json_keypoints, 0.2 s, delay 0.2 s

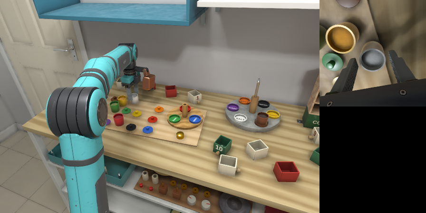R 805 0 55, 0 0 -100, 95 -33 -1, 57. Camera -154 -244 641, 82 10 -57, 8 -100 -6
{"arm": {"points": [806.0, -0.5, 174.9, 769.2, 12.3, 55.1, 841.7, -12.6, 54.7]}}

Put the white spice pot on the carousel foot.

{"arm": {"points": [805.6, -0.4, 161.8, 768.8, 12.5, 42.0, 841.3, -12.5, 41.7]}}
